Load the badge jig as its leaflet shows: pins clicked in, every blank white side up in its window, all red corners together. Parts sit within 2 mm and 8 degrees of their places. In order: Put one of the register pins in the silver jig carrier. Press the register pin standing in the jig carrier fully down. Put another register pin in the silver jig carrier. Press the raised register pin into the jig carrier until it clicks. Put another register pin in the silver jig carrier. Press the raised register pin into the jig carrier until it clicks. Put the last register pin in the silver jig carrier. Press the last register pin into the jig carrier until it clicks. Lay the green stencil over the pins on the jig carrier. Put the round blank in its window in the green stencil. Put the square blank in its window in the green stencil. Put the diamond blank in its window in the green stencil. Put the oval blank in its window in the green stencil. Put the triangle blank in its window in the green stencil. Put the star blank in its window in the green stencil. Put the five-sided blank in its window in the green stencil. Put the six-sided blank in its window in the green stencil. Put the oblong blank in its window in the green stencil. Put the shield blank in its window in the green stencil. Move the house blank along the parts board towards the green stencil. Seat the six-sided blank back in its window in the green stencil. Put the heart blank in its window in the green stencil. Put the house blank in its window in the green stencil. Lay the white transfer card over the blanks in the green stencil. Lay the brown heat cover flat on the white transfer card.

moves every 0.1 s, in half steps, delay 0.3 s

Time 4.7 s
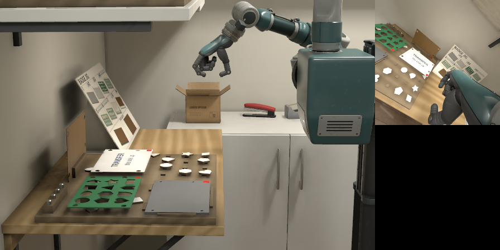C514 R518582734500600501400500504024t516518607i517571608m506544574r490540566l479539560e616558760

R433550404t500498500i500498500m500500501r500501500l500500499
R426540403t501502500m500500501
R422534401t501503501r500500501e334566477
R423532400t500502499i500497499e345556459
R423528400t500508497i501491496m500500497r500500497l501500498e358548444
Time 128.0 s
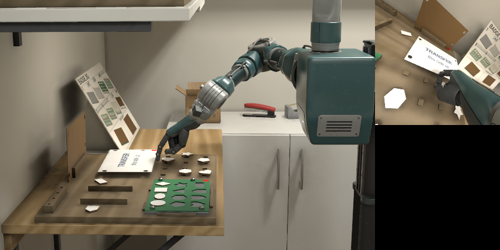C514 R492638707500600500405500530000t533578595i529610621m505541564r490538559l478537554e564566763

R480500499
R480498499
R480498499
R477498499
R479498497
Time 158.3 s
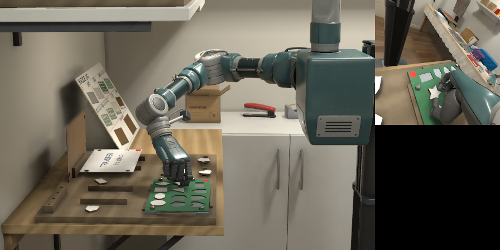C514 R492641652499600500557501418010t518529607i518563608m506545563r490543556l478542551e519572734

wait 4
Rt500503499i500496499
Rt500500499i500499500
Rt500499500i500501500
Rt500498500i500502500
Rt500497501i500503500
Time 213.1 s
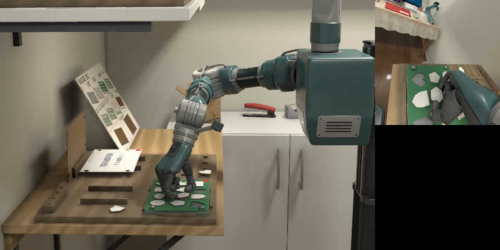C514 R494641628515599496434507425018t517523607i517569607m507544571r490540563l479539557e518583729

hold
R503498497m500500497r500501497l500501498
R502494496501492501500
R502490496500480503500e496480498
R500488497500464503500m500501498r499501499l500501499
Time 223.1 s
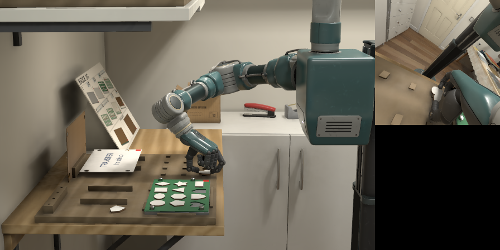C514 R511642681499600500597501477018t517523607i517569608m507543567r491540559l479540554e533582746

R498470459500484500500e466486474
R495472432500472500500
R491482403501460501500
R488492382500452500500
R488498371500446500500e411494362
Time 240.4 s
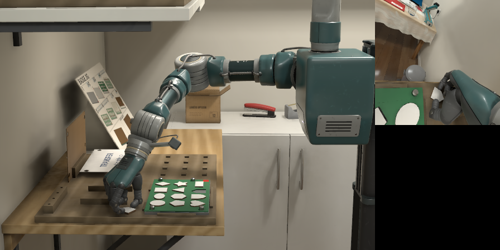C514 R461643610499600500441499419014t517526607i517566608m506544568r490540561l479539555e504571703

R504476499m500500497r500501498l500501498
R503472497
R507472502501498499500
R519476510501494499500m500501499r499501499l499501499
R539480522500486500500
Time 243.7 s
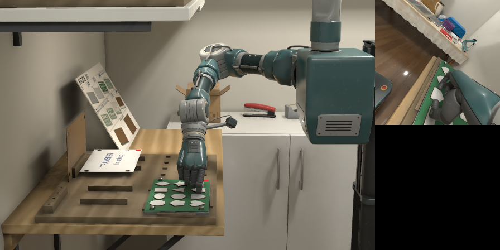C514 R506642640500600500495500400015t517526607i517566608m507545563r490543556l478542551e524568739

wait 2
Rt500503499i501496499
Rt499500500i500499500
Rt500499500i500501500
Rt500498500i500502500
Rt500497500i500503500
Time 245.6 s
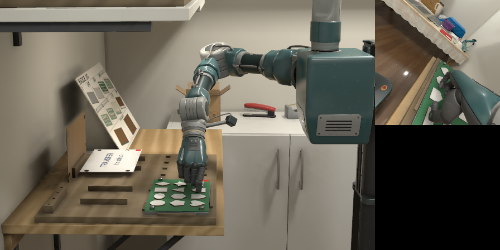C514 R506639640500600500495500400021t517522607i517570608m507545563r490543556l478542551e524567739

R503474497m500500504r500500502
R503484497m500501503r500500502l501499503
Rr500500502
Rr500500502
Rr500500502
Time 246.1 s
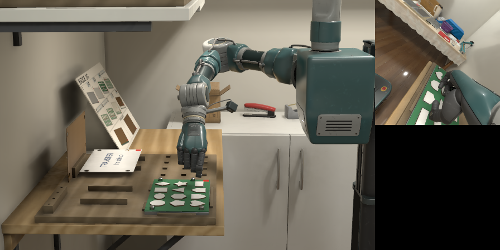C514 R506630640499600500494500400018t517524606i517570608m507543572r490540562l478541556e525563740

Rr500500502
Rt500500501i500502502m500500501
Rt501495509i500509511m499500512
Rt502482517i502522517m498513534
Rt499471516i506530514m499543547
Rt500471508m501558538
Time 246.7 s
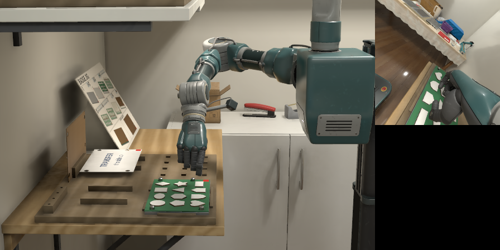C514 R506629640500600500495500400019t517524607i517571609m506544575r490540565l479539559e525562740

Rt498480501i505510501m502544518
Rt498491499i502505499m501524502
Rm500511499
hold
R497498503501496501500t500505501i501494501m500493500
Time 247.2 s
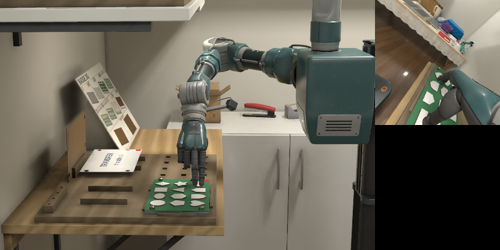C514 R506629640500600500495500400096t517489624i523602625m506598626r490540566l479539559e525562740

R491498514506490500500t500511501i501488500m500488500
R477498534511476501500t500515501m500488500
R461496559517460501500t500513500m500489500e504494504
R450492580521444503500t499512500i500494499m500488500e501494501
R441490593525434507500t500513500i500489500m500488500e496490496
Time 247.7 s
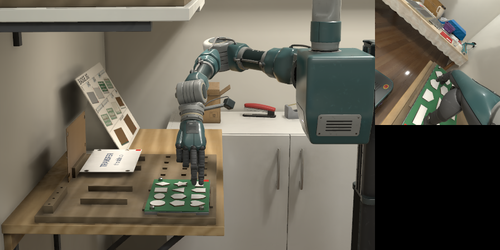C514 R505629642499600503500503400084t516496624i524594627m506596625r490540566l479539559e526562740

R438492602528428510500t500513500i500486500m500488500e495490494
R436490606529426514500t500511500i500487500m500488500e495486491
R436490609527426518500t500509500i500488500m500488500e500484497
R438490610523426522500t500509500i500488500m500489500e511486509
R439492611520426525500t500508500i500495500m500495500e519492518
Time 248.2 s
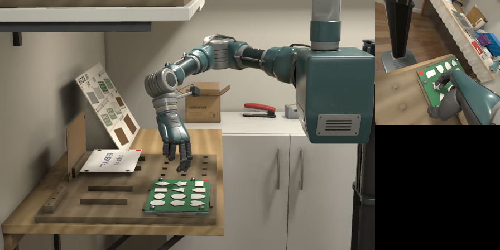C514 R489627667486597520551524418048t515516624i524580625m506578625r490540566l479539559e525561740

R437494613517426528500t500503500i500495500m500497500e530496527
R441496605514432528500i499500500
R447504591510442526500t500504499i499496500m500496499
R458514570506456519500t500502500i500499500m500499500
R471522545504472513500t500505499i500498500m500498499
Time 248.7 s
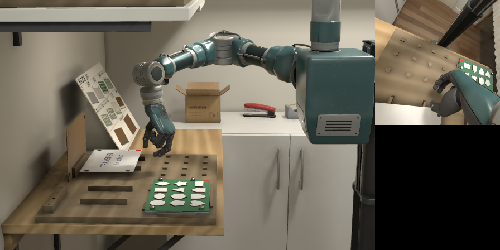C514 R471625696453587515582550471026t515526625i524568625m506567625r490540566l479539559e530558744

R483524520504486507500t500500501m500501500
R493520504503494503500
R499510499t500499500
Ri500501500
R501500499
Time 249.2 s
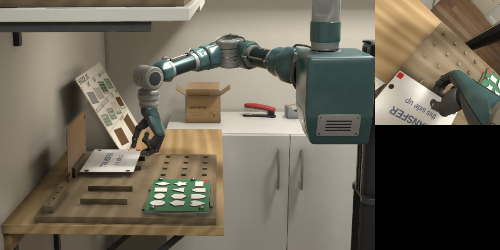C514 R462630709440580503580560497021t515529624i523565625m506565625r490540566l479539559e536561749

hold
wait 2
R500506497
R499514499
R499522499
R499524499
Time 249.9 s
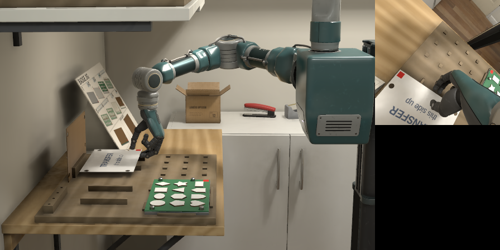C514 R462631709440580503580560497022t515528624i523566625m506565625r490540566l479539559e535562749

R497522497
R497518497e493504495
R493508498e492500494
R487502498e490500492
R486500499m500501501e490504492
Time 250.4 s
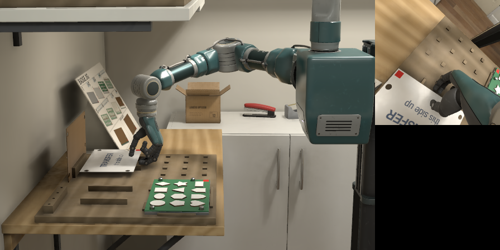C514 R460637709440580503580560497022t515528624i523566625m506565625r490540566l479539559e534564748

R487500501e496498496
R493500498500500503500e499498499
Rm501501501e501504501
hold
hold
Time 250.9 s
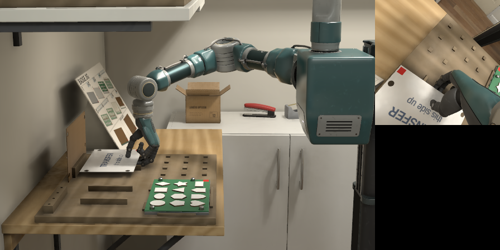C514 R458637709440580502580560497022t515528624i523566625m506565625r490540566l479539559e532563746

R500500500t500502500i500498500m500498500
Rt500504500i500496500m500495500
Ri500495500m500494500
Rt500503500i500495500m500495500
Rt500503500i500495500m500494500
Rt500503500i500495500m500494500
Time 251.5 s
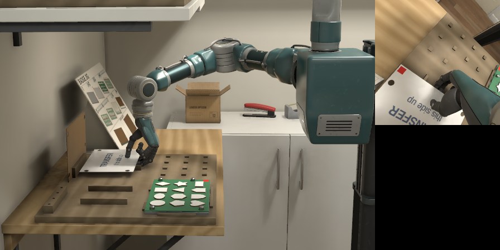C514 R457637709439579502579561497019t515530624i524565625m507563625r490540566l479539559e532564746

Rt500503500i500495500m500494500
Rt500499500i500499500m500494500
Rt500504499i500498499m499498499
Rt501509497i499497498m499498497r500500498l500500498
Rt501513496i499495498m499498497r500500497
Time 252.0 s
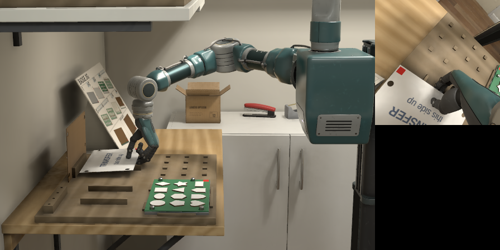C514 R457637709439579502579561497008t515533624i524558626m507555626r490540566l479539559e532564746

Rt501511497l501500497
Rm500496498r500500497
Rm500495498r500500497l501501498
Rl500500498
Rt501511496i499494498m500494497r500500497l500500498
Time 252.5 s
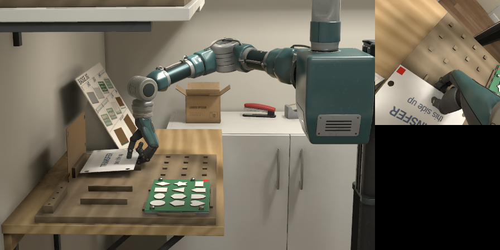C514 R457637709439579502579561497004t515536623i523557625m506553625r490540563l479539557e532564746

R503498497501500501500t502518493i498491497m499491496l500500498
R503496497501500507500t502520492i498490496m499491495r500501497l500501498
R506492497501500513500m499491495l500501498
R507488499502500520500m499491495l500501498
R507482499503500527500i499493498r500501499
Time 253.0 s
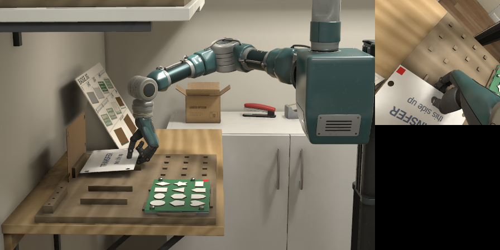C514 R457637709438579503579562497003t515537623i523556625m507553625r490540559l479540554e532564747

R506474497501500531500m499490495l500501499
R506464497500498535500
R507456496501498537500t502516494i499493498r499501499
R510456491502500536500
R514460479501502531500
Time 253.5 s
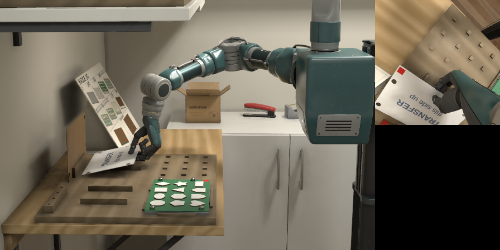C514 R458633710424564504564577498000t515540622i523553624m506552624r490541557l478541551e539563752

R525470464500500524500t501518493i498493497m499491496r500501499
R535480449502500517500e506496503
R544490436501502510500e486492494
R549494426501502504500
R551498422
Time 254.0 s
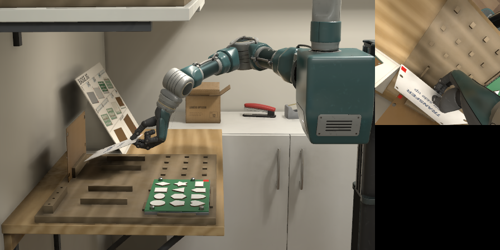C514 R460622706408540504539592499000t516540623i523552624m506550624r490542556l478542551e548564757

R551500422501500501500
R551496425500502503500
R552498423500502503500
R552498423
R551498422501502501500e434496441
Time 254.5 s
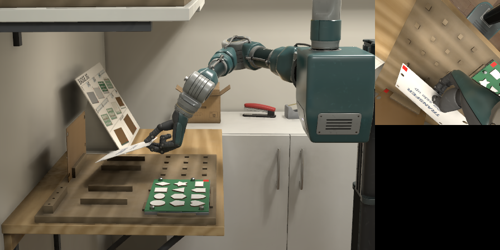C514 R473620687406535505535594499000t516540623i522552624m506550624r490543556l478542551e540563752

R551498422500502503500
R551498422
R552498423501500501500
R552498423501502501500
R552498423500502503500
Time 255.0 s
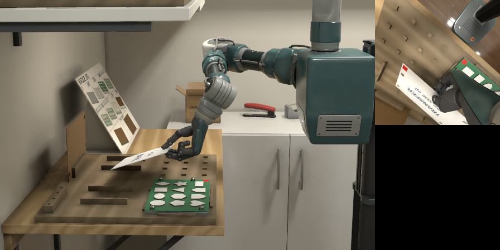C514 R486620667406533507533594499000t516540623i522552624m506550624r490543556l478542551e523563738

R551498425500502503500
R548498430t500519492e459486394
R540498440501500501500e470460401
R529498458501500501500e483458427
R520500474e492476456
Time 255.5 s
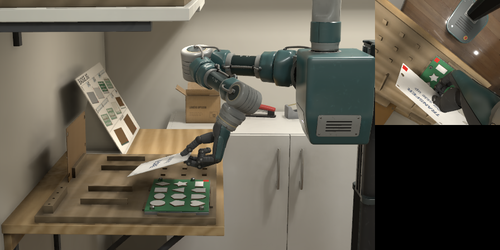C514 R499619647405531508531595499000t516540623i522552624m506550624r490543556l478542551e507567712

R509500489e498488483
hold
R501498499
hold
hold
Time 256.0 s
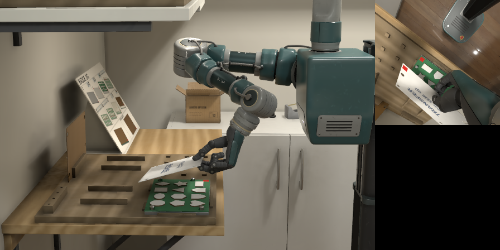C514 R506619638405531508531595499000t515540623i522552624m506550624r490543556l478542551e502559695

hold
R505506493504500499500
R506512489509498498500
R508518482513498496500
R511524479517496495500
R511526482516496497500
